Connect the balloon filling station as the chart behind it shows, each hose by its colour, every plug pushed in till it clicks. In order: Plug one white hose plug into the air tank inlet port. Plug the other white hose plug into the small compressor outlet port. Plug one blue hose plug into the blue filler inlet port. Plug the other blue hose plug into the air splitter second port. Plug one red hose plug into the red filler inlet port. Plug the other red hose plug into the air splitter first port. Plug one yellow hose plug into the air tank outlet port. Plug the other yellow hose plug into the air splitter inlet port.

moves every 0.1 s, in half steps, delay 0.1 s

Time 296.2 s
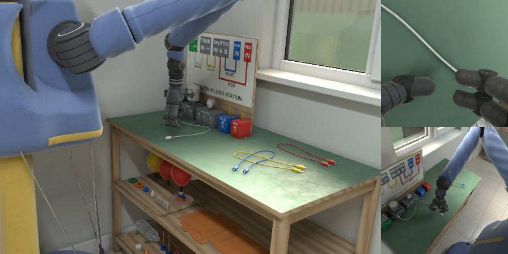C517 R489632676500600500485500401023t500477659i515522660m485522660e540482607

R501518474500472500500e509510484
R498508490498488499500e507508495
hold
hold
hold
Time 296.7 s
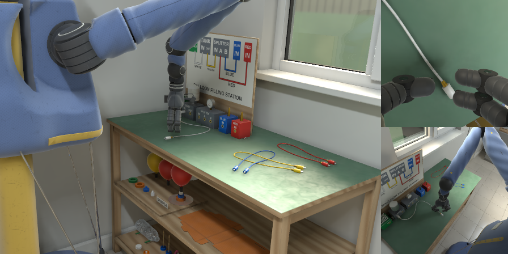C517 R489633674500600500493500400023t500477659i515522660m485522660e541484606

R497498500500500500500
R496500499500490500500
R492504501500474500500
R489510501500452500500
R486516501500430500500e496502517
R483522501500430500500
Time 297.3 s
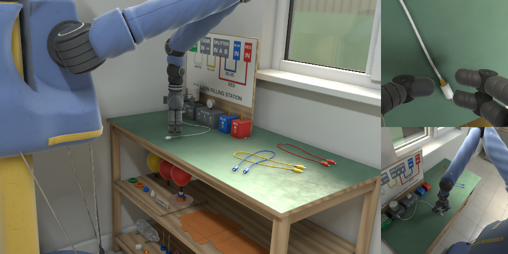C517 R487636674500600500528500404023t500477659i515522660m485522660e541484609

R483524501500446500500
R488524498500466500500t500505500i500495500m500495500
R494520500500486500500
R496512502i500495500m500495500
Rt500503500i500495500m500495500
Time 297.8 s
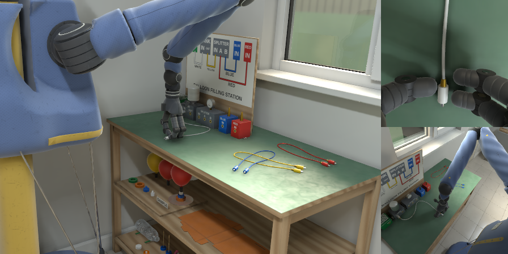C517 R485642674500600500554500416014t500481659i515517660m485517660e541488613

Rt500503500i500495500m500495500
R497498500t500503500i500495500m500495500
Rt500504500i500495500m500495500
Rt500499500i500495500m500500499
Rt500500499i500498499m500499499
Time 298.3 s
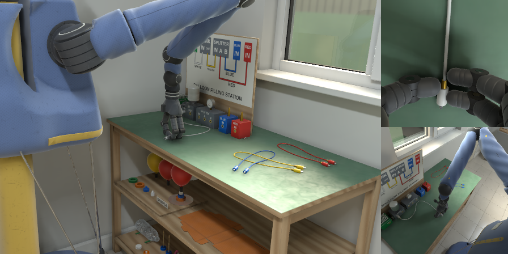C517 R485642674500600500553500415005t500484659i515511660m485513661e541488613

Rt500503498i500498499m500497499
Rt500506497i500497498m500494498
Rt500507497i500496498m500493498
Rm500494497
R500498500t500506497m500494497
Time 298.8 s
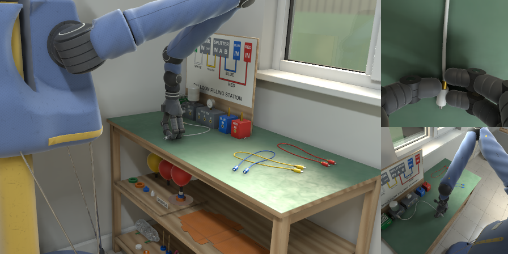C517 R485642674500600500553500415003t500485659i515508660m485512660e541488613

Rm500493497
hold
hold
R499494502t500510494i500494496m500490495
R497488503t500515491i500490494m500486493
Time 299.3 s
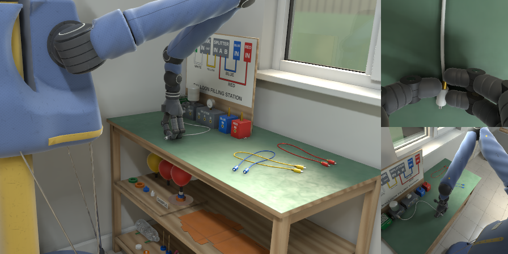C517 R485642674500600500553500415003t500485659i515508659m485512660e541488613

R495478509i500490494
R494468519t500516490i500490494
R493458533500504500500m500485492e484470510
R490456546500512500500
R485464558500530500500
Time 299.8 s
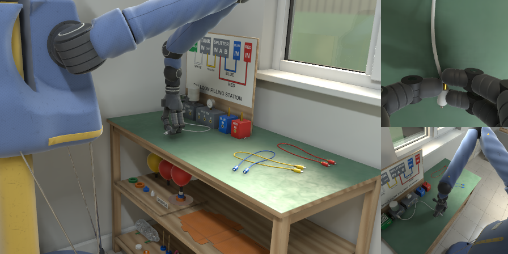C517 R484634681500600500550500413000t500486659i515506658m485513661e537481615

R484474565500546500500
R484484571499562502500e488512542
R485494574499574502500e492526546
R483500575502580501500e495530543
R483500575502580501500
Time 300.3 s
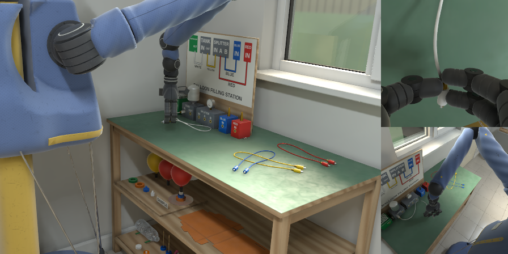C517 R480630698498600500499500400000t500486659i515506659m485512661e534485627

R485498574502578501500
R485498574502580501500
R485500574503580500500e493536542
R482500574503580500500e489534543
R482498574503580500500e489538543
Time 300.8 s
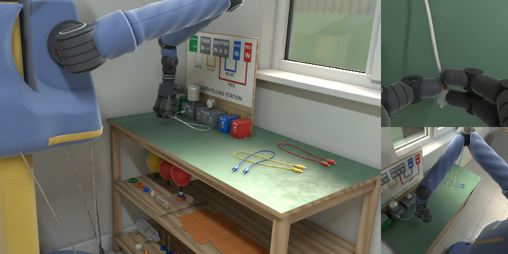C517 R476631721497600503425500434000t500486659i515506659m485513661e531494639

R485500574503580500500e488536542
R483498575503580500500
R483500572503580500500
R482498574504580498500
R483500572504580498500e470534553
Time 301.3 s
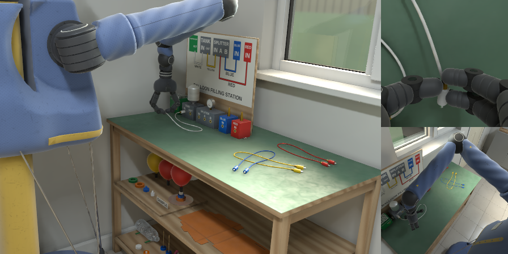C517 R472631741500600505400500505000t500486659i515506659m485513661e526505653

R482498574504580498500e465530557
R482498574503580497500e461532558
R486500572503576497500e451512561
R491504569503570497500e445498558
R502506562503554497500e455504546
